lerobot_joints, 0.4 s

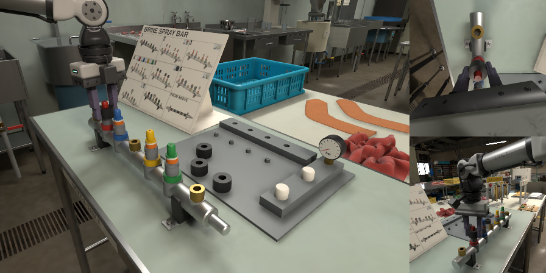R joints -93 103 95 118 80 80 -116, 593 240 107, -1 0 -100, 100 4 -1, 36. Torso joints 679. Base. Camera 262 -335 351, 70 56 -45, 63 -78 1
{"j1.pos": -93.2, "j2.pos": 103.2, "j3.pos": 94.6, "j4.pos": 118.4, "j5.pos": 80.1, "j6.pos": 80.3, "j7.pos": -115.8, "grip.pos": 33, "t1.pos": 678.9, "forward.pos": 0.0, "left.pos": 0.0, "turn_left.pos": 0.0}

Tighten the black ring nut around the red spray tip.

{"j1.pos": -93.3, "j2.pos": 99.3, "j3.pos": 92.6, "j4.pos": 118.2, "j5.pos": 82.3, "j6.pos": 83.8, "j7.pos": -59.4, "grip.pos": 22, "t1.pos": 680.9, "forward.pos": 0.0, "left.pos": 0.0, "turn_left.pos": 0.0}
